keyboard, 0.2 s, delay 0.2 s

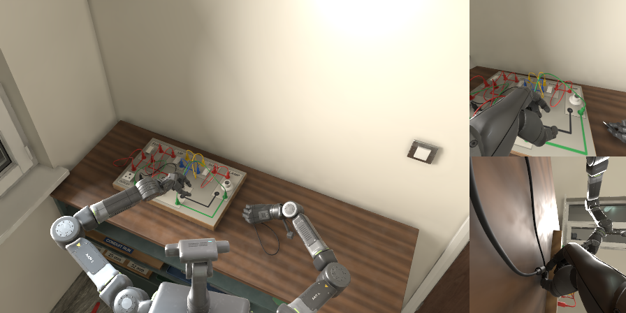R 82 1512 1065, -40 64 66, -89 -10 -44, 1, tips 13 34 125, 16 56 126, 7 43 73, -10 40 65, -22 39 59. L -164 1384 1094, 64 76 4, 5 0 -100, 18, tips 15 -23 124, 15 -70 125, 6 -43 74, -10 -40 66, -21 -39 60. Base. Camera 2364, 1 74 68, 100 -2 0

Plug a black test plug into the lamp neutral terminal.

R> r16 x1 thumb 0 1 0 index 0 -2 0 middle 0 0 -2 ring 0 0 -2 little 0 0 -1 L> x1
